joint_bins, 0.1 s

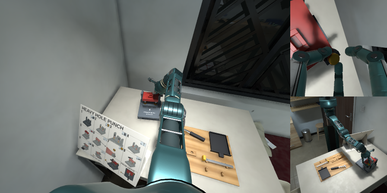R joints -20 65 33 35 -93 42, 684 310 156, 48 29 -83, 81 -52 28, 32, tips 0 -24 153, 21 12 152, -21 12 152. Torso joints 645. Base. Head 34 46. Camera 97 46 742, 58 39 -71, 56 -83 0

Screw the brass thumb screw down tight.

128 125 135 128 126 132 37 128 129 128 127 128 128 132 126 128 128 128 128 128 128 128
